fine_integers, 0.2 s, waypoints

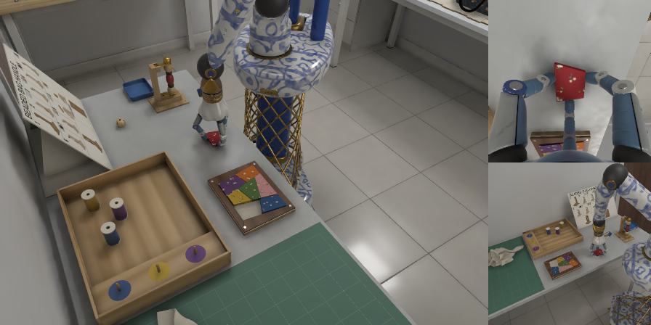R 389 -99 19, -1 0 -100, -24 97 0, 53, tips 0 -33 147, 31 18 147, -30 17 146. Base. Camera 1263 219 808, -69 -18 -70, -25 97 0
38882,-9918,1893,3718,-31078,-17,5317,0,-3345,14681,3064,1801,14678,-3012,1736,14622,0,0,0

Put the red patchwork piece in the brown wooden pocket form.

38790,-9939,3171,3734,-31065,-11,3809,0,-2987,14587,2722,1544,14581,-2777,1600,14633,9,2,0
